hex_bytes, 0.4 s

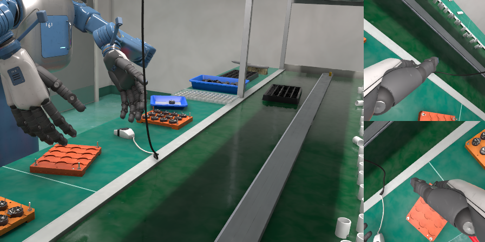R -313 274 1041, 33 53 78, 24 75 -62, 24, tips 98 125 123, 43 165 166, 8 176 176, -27 165 169, -61 140 145. L -203 277 1198, -24 41 -88, -82 -57 -5, 25, tips 97 -124 123, 43 -165 166, 8 -176 176, -27 -165 168, -61 -140 145. Camera 1196, 1 28 96, 100 -5 0

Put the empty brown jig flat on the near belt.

66E9D361F81B7D0812D2E8008008008008008008008008008008008008008008007C8855A087E47F2804D16800800800800800800800800800800800800800800800
